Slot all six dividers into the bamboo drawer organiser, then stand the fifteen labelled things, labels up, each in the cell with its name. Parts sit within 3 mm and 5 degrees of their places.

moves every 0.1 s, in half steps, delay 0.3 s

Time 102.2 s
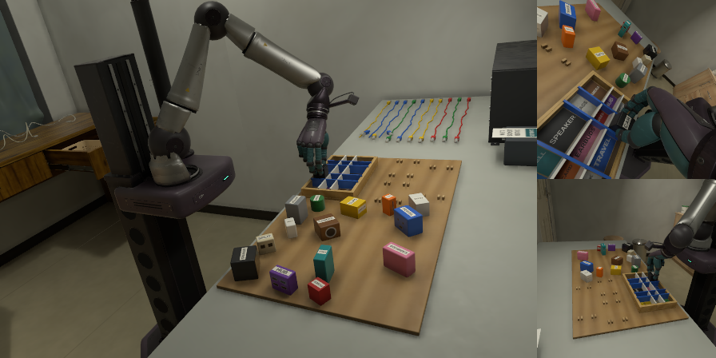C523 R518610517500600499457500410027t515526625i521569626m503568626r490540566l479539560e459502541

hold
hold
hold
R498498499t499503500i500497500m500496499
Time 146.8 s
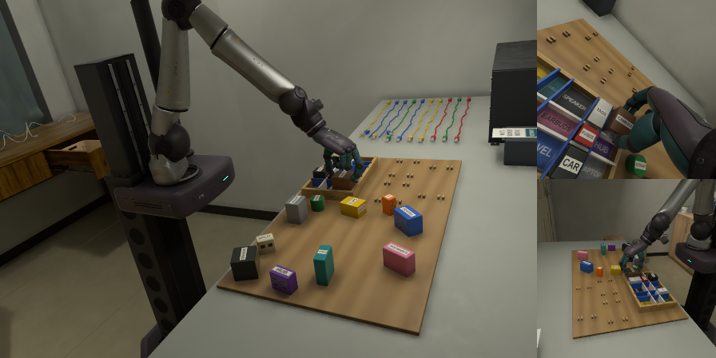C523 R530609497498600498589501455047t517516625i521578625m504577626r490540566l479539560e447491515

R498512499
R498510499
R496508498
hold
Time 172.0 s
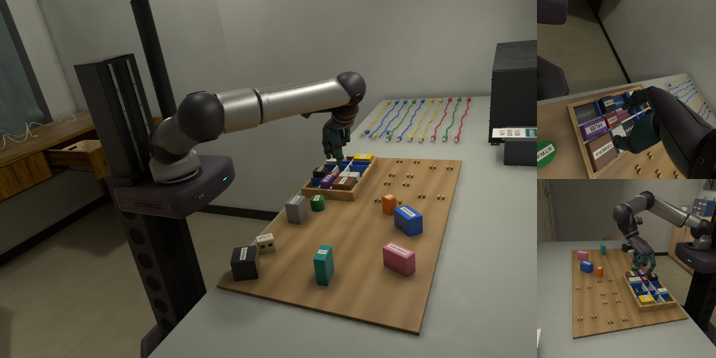C523 R523600504500600500471500596050t515515625i524579625m506579626r490540566l479539560e453544444

R412494401499432502500e451460497
R424500417499442502500e457438510
R438506432499452502500e465432520
R453512452499464502500e477440523
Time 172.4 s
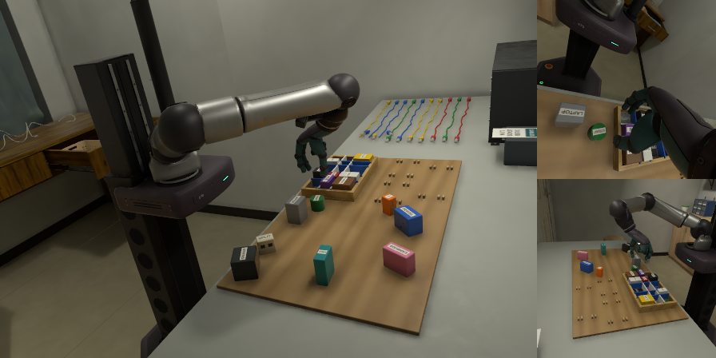C523 R507598485501600500433501574050t515515625i524579625m506579626r490540566l479539560e444543440

R467516466499474502500e487452520
R480514481e494472513
R490512489500492500500
R495508496
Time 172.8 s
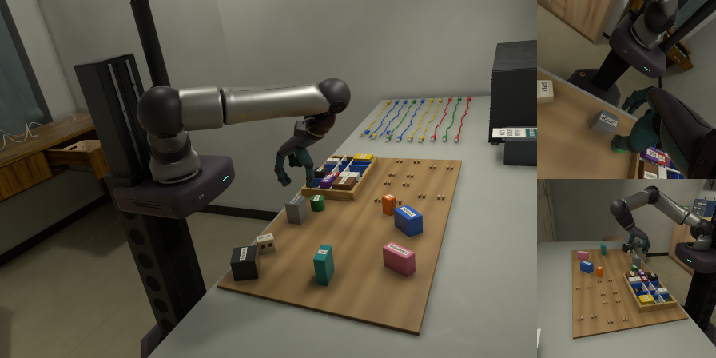C523 R498599474500600500416500553050t515515625i524579625m506579626r490540566l479539560e439533443

R496504498
hold
hold
hold
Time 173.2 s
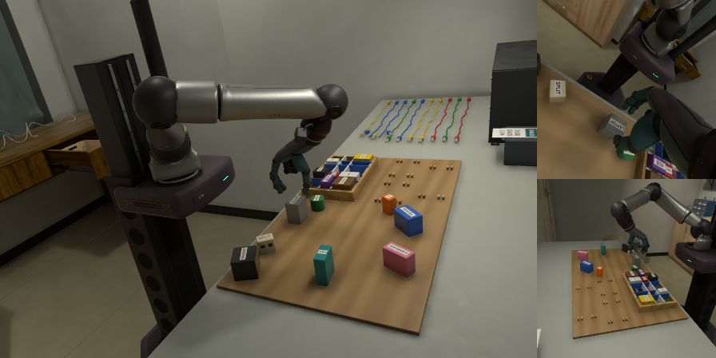C523 R496602472500600501413500549050t515515625i524579625m506579626r490540566l479539560e438532443

hold
hold
R499498502
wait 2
R499510502
R499522502
R499532502
R499532502
R499528502
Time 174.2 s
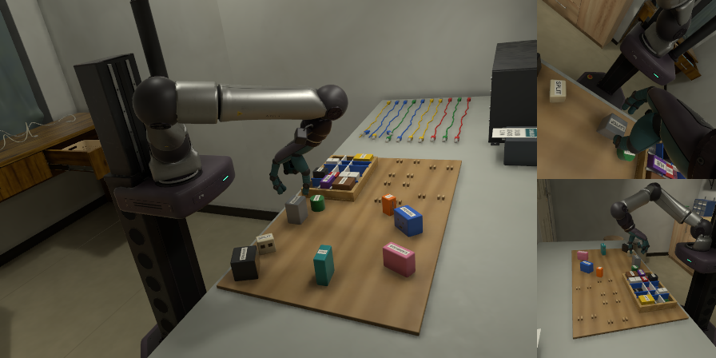C523 R496602472500600500413500549050t515515625i524579625m506579626r490540566l479539560e439532443

R499524502
R499518502
R499512502
hold
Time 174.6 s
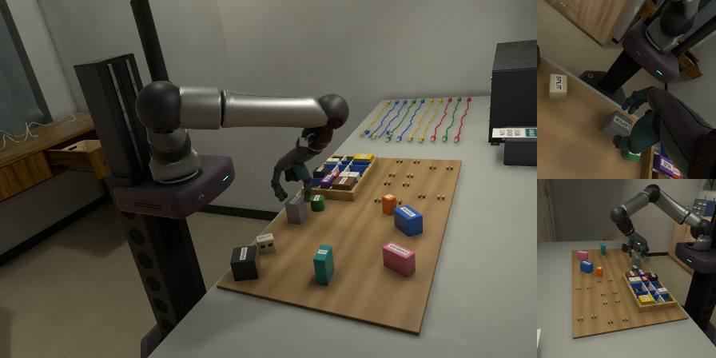C523 R496608472500600500413500549050t515515625i524579625m506579626r490540566l479539560e440534442

R497502501
hold
hold
hold
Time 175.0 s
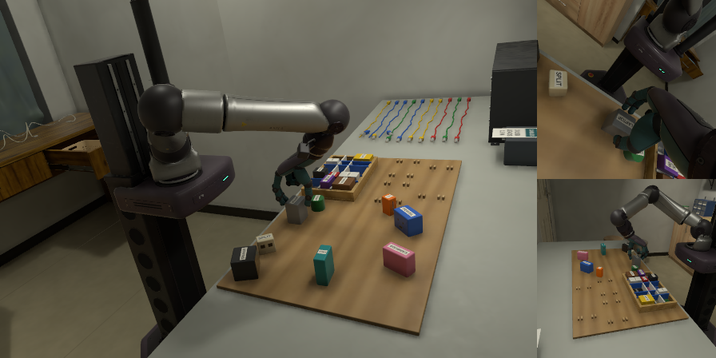C523 R496610472500600500413500549050t515515625i524579625m506579626r490540566l479539560e440535442

Rt501512500i498496501m498495501
hold
Rt501509500i498495500m498495500
Rt501505499i499493499m500494499
Rt501505499i499493499m500494499
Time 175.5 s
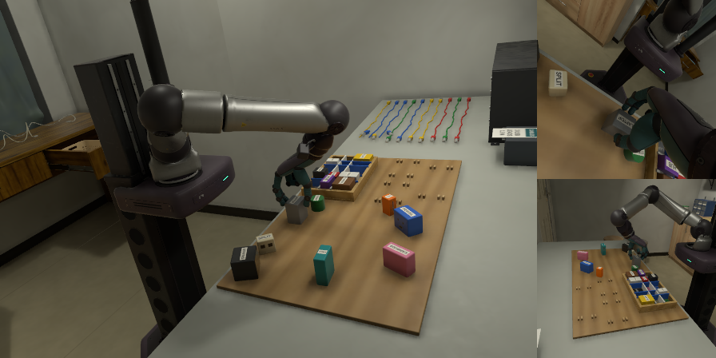C523 R496610472500600500413500549038t516523625i522576626m504575626r490540566l479539560e440535442

Rt500505499m500494498
Rt500507499i499494499m500494498
Rt500508499i499493499
Rt499509499
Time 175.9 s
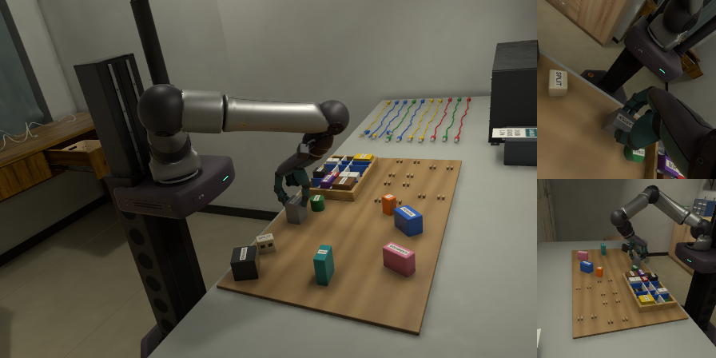C523 R496610472500600500413500549034t517523625i521572626m504571626r490540566l479539560e440535442

Rt499510498i500494499
Rt499511498m500495499
hold
hold
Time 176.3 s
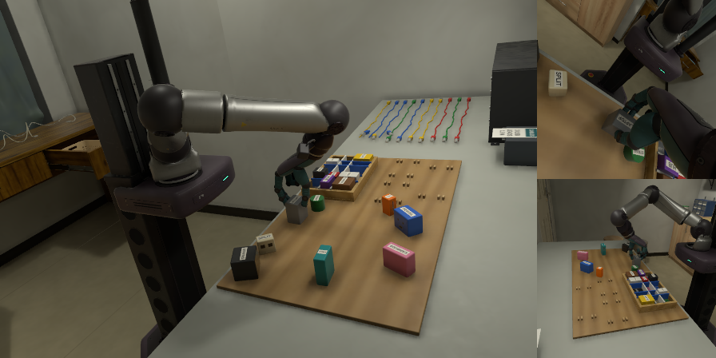C523 R496610473500600500413500549033t516523625i521571626m504571625r490540566l479539560e440535442

R498488499
R499476502
R503456508
R507442518
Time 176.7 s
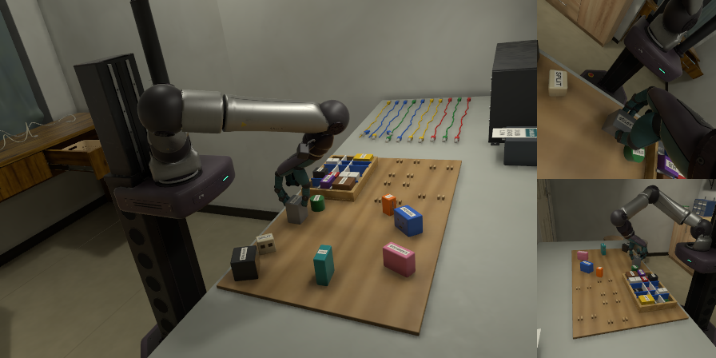C523 R496610472500600500413500549033t515523625i521571626m504571626r490540566l479539560e440535442

R516428539
R526424561
R539432591500498500500
R549448615e568486538
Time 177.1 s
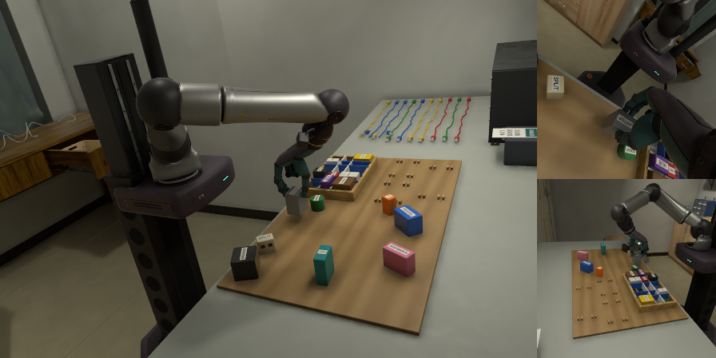C523 R497601475500600500413500549033t515523625i521571626m504571626r490540566l479539560e440531444

R554470623501496498500
R552490618
R541510596
R531524574
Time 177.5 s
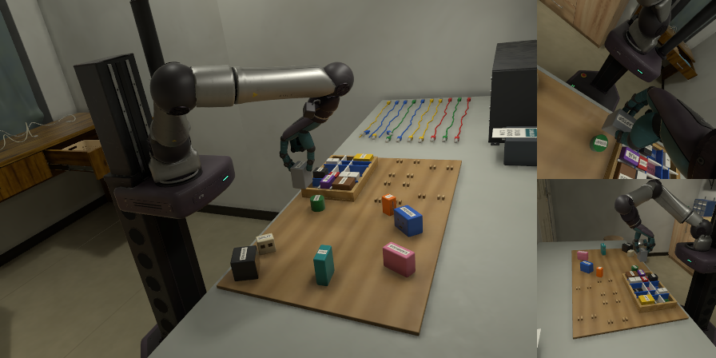C523 R505592492500600500412500548033t515523625i521571626m504571626r490540566l479539560e450527451

R518532545
R508534523
R499528506
R497520501
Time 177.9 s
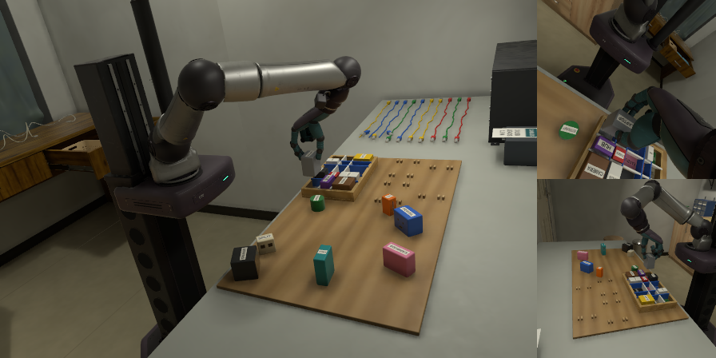C523 R511595506501600500412500547033t515523625i521571626m504571626r490540566l479539560e460529456

R496510498
hold
hold
hold
